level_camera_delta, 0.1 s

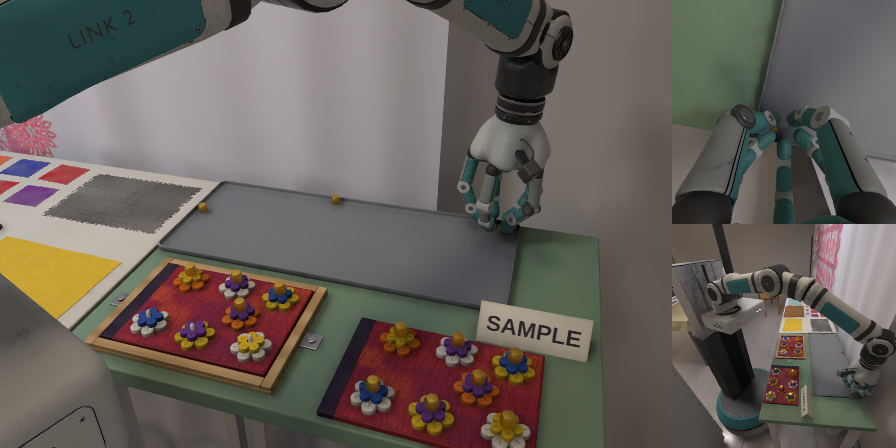R 213 458 741, -8 100 -2, -55 -2 83, 23, tips 0 -19 146, 18 -6 146, 11 16 146, -11 16 147, -18 -6 146. Base. Camera 491, -2 53 85, 100 3 0

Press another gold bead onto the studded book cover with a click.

R492501495500500500501t500501500i500500500m500499500r500501500l498499501 B500500500
